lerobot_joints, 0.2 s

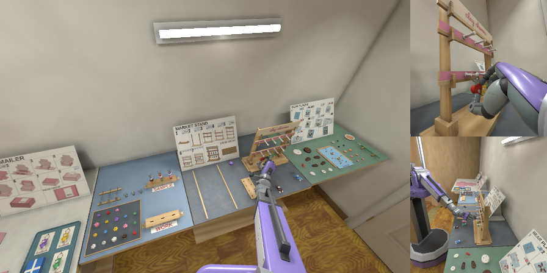R joints 16 57 76 9 39 34, 720 -182 89, 92 6 -38, 31 -69 65, 7, tips 18 28 104, 18 67 105, 7 33 78, -9 30 70, -18 31 62. Torso joints 689. Base. Camera 40 172 876, 75 2 -66, 2 -100 0
{"j1.pos": 16.0, "j2.pos": 56.6, "j3.pos": 76.2, "j4.pos": 9.0, "j5.pos": 39.0, "j6.pos": 33.8, "grip.pos": 8, "thumb_x.pos": 17.7, "thumb_y.pos": 27.8, "thumb_z.pos": 104.1, "index_x.pos": 17.7, "index_y.pos": 67.0, "index_z.pos": 105.4, "middle_x.pos": 6.9, "middle_y.pos": 33.1, "middle_z.pos": 77.5, "ring_x.pos": -8.6, "ring_y.pos": 29.5, "ring_z.pos": 69.7, "little_x.pos": -17.7, "little_y.pos": 30.5, "little_z.pos": 62.1, "t1.pos": 688.8, "forward.pos": 0.0, "left.pos": 0.0, "turn_left.pos": 0.0}

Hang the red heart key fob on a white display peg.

{"j1.pos": 15.6, "j2.pos": 56.7, "j3.pos": 81.2, "j4.pos": 9.6, "j5.pos": 38.9, "j6.pos": 33.3, "grip.pos": 0, "thumb_x.pos": 17.8, "thumb_y.pos": 30.4, "thumb_z.pos": 103.2, "index_x.pos": 18.1, "index_y.pos": 63.1, "index_z.pos": 103.8, "middle_x.pos": 6.9, "middle_y.pos": 33.2, "middle_z.pos": 77.1, "ring_x.pos": -8.2, "ring_y.pos": 29.6, "ring_z.pos": 67.9, "little_x.pos": -17.1, "little_y.pos": 30.6, "little_z.pos": 63.1, "t1.pos": 688.8, "forward.pos": 0.0, "left.pos": 0.3, "turn_left.pos": 0.0}
